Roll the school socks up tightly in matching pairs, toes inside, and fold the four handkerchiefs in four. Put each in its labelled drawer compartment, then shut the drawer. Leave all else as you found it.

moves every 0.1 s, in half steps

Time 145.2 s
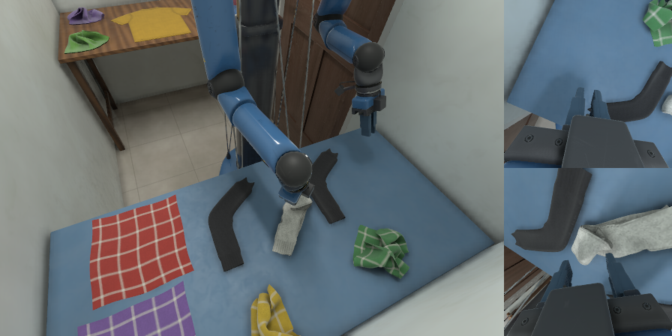C553 R537657346520593530450536421057e485599396 L597639391527591467422500437014e571593489

R506498501475500518500
R506500502473500517500
R505500504474500515503
R503500508477500514500
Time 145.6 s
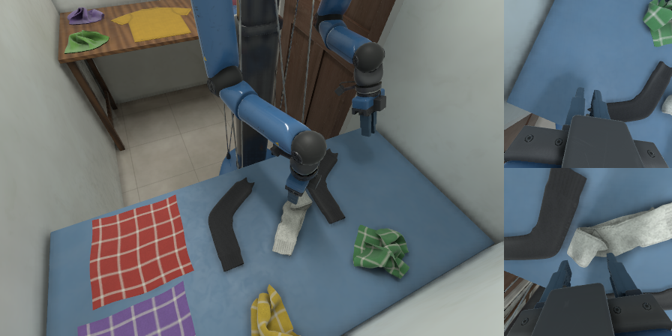C553 R539657347508599511447514416060e484600402 L597639391527591467422500437014e571593489

R504500506479500513500
R502500505483500510500
R501500503489500506500
R502500501494500504500
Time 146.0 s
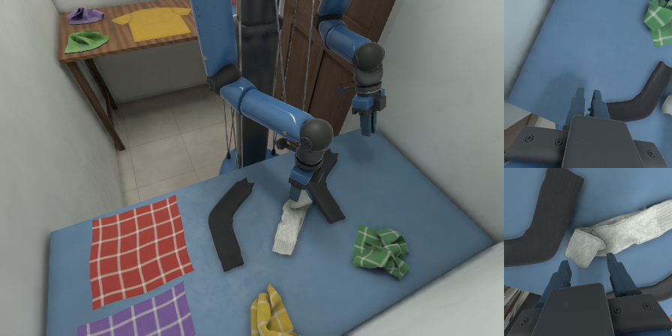C553 R539657348501600501446501416060e483600405 L597639391527591467422500437014e571593489

hold
hold
hold
L498500495499502506500
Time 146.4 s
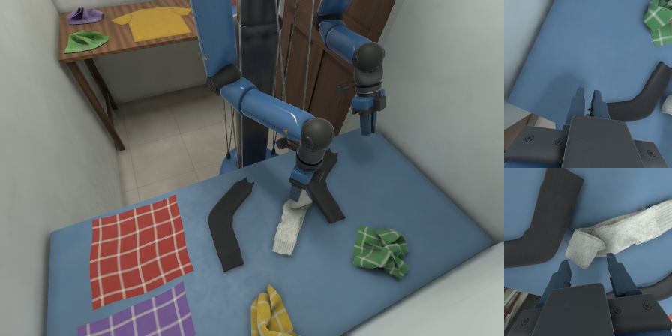C553 R539657347500600500446500416060e483600405 L597639391527591467422500437014e571593489

L497498488500506511505
L494498478500508515500
L492500473500510520509
L492498468501514522500
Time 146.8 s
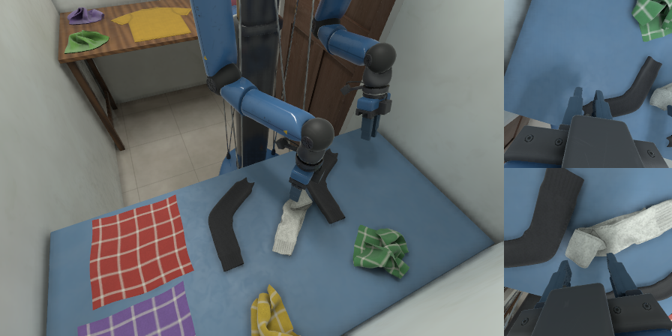C553 R539657348500600500446500416060e483600405 L596639385512593466419490443023e568595483

L491496466501514524508
L492496464500514526500
L492498464500516526504
L492496464500516526500
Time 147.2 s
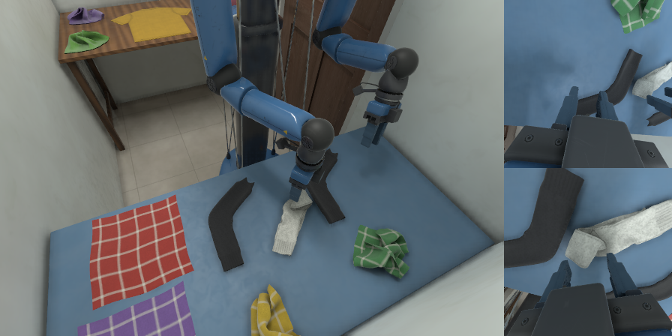C553 R539657347500600500446500416060e483600405 L594638377490594466416473453032e569599471

L491494466500514526504
L493494466500514526500
L493496466500514526505
L491494466500514526500
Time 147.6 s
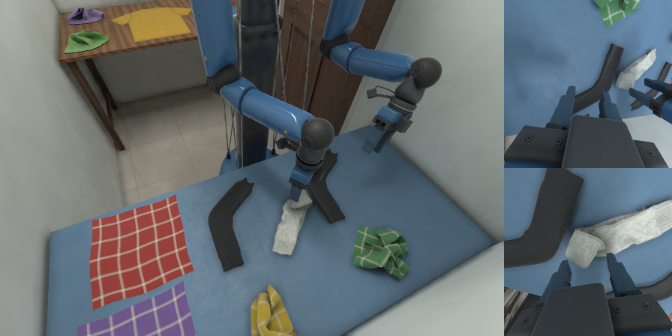C553 R539657347500600500446500416060e483600405 L592637370467589469418457462041e573601458

L491494466500516526504
L493494466500516526500
L494494467500514526503
L494492469501514524500
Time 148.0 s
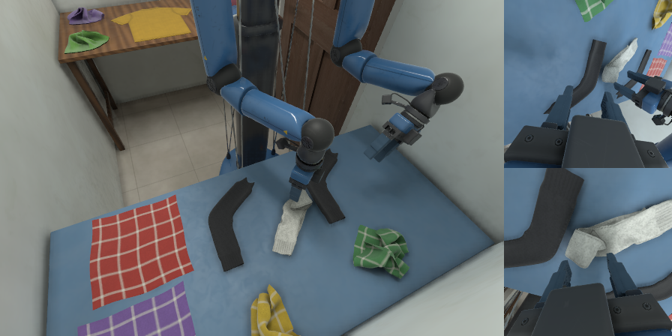C553 R539657347500600500446500416060e483600405 L590636362447581474425441471048e580600446

L494492473500512522500
L495494481500508515500
L497496488500506511500
L499498493
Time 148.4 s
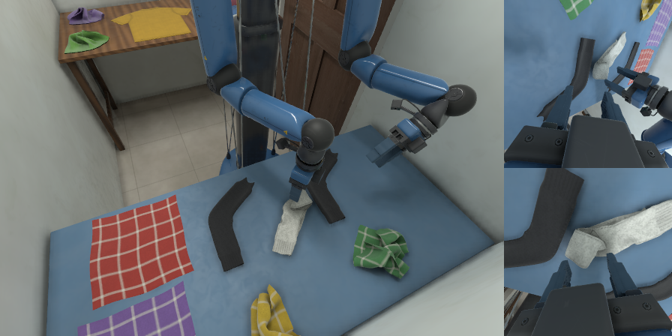C553 R539657347500600500446500416060e483600405 L589635358437574478430433475048e585599439

L499500497499500502503
L500498500500500500500
hold
hold
